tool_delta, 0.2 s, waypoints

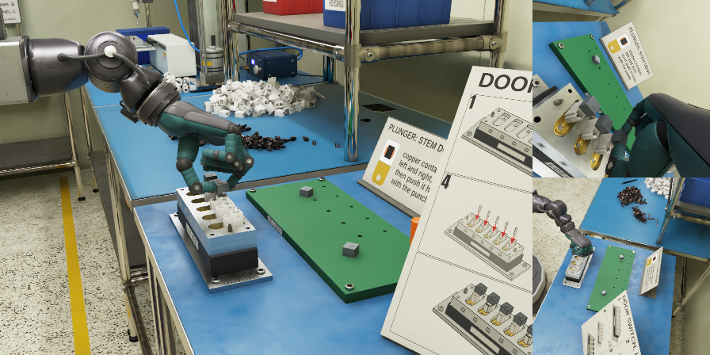R -68 287 744, 19 91 -38, 95 -8 30, 0, tips 18 33 104, 19 61 105, 7 33 76, -8 29 69, -17 31 61. Base. Camera 368, -1 34 94, 100 4 0

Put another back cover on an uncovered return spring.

R502499503495494502500t500501499i500496498m500500501r500500499l501500500 B500500500
